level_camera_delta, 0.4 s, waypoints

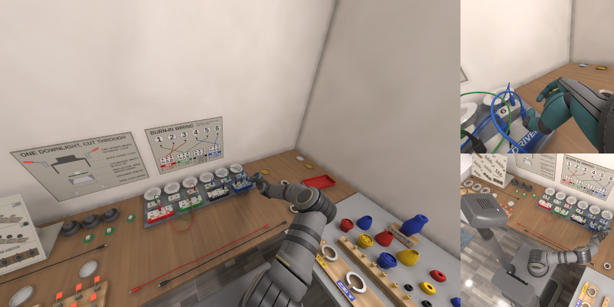R 130 676 703, -60 60 53, 62 -7 78, 11, tips 18 23 91, 15 56 91, 6 37 56. Base. Camera 756, 0 57 82, 100 0 0

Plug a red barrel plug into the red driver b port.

R530423473495483469502t497498499i500501500m500500505 B500500500
